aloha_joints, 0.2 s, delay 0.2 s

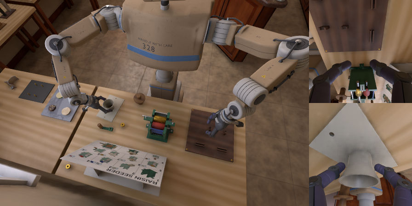R joints 91 40 -125 80 -57 37 -91, 339 -289 26, -34 37 -86, -74 -67 0, 57, tips 0 -38 146, 0 35 146. L joints 120 48 -123 102 -65 25 -35, 395 309 176, 0 -23 -97, 100 1 -1, 35, tips 0 26 146, 0 -26 147. Torso joints 576. Base. Camera 706 153 913, -45 -16 -88, -26 97 -4
[2.102, 0.844, -2.153, 1.789, -1.130, 0.434, -0.609, 0.28, 0.000, 0.026, 0.146, 0.000, -0.026, 0.147, 1.595, 0.698, -2.178, 1.391, -0.991, 0.640, -1.586, 0.45, 0.000, -0.038, 0.146, 0.000, 0.035, 0.146, 0.576, 0.000, 0.000, 0.000]

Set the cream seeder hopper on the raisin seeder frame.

[2.102, 0.844, -2.153, 1.789, -1.130, 0.434, -0.609, 0.29, 0.000, 0.027, 0.146, 0.000, -0.026, 0.147, 1.571, 0.696, -2.173, 1.391, -0.973, 0.622, -1.580, 0.53, 0.000, -0.040, 0.146, 0.000, 0.039, 0.147, 0.576, 0.000, 0.000, 0.000]
